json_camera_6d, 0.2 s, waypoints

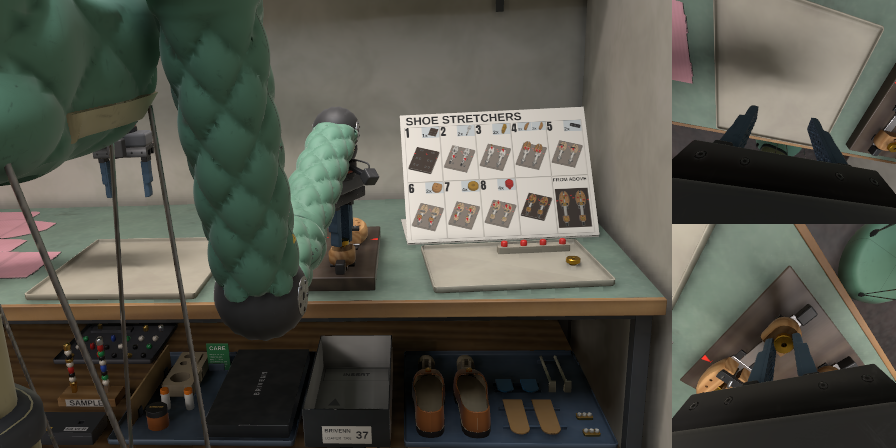R 11 26 1371, 5 96 29, -56 27 -78, 25. L -424 -68 1455, 5 96 29, 99 -2 -10, 70. Base. Camera 507, -5 -96 -29
{"right": {"position": [0.011, 0.026, 1.371], "rotation": [0.826, 0.125, -0.550, -0.562, 0.267, -0.783], "gripper": 0.025}, "left": {"position": [-0.424, -0.068, 1.455], "rotation": [0.090, -0.291, 0.953, 0.995, -0.023, -0.101], "gripper": 0.070}, "base": [0.000, 0.000, 0.000]}

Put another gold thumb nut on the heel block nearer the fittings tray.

{"right": {"position": [0.010, 0.027, 1.372], "rotation": [0.826, 0.124, -0.550, -0.562, 0.266, -0.783], "gripper": 0.040}, "left": {"position": [-0.424, -0.068, 1.455], "rotation": [0.090, -0.291, 0.953, 0.995, -0.023, -0.101], "gripper": 0.070}, "base": [0.000, 0.000, 0.000]}
